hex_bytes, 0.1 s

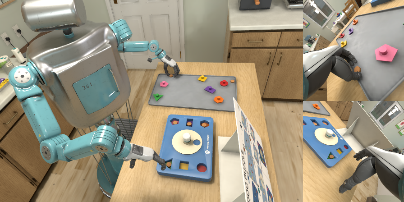R -118 721 416, 0 100 0, 100 0 -5, 96, tips 15 -12 123, 21 106 124, 4 106 125. L 14 860 1151, 1 100 -1, -92 1 39, 32, tips 15 -23 125, 23 -71 126, 7 -70 125. Base. Camera 883, -10 68 72, 99 14 0

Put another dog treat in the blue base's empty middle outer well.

800800800800800800000800800800800800800800800800803800818800800800A91800800800800800800800800800800800800
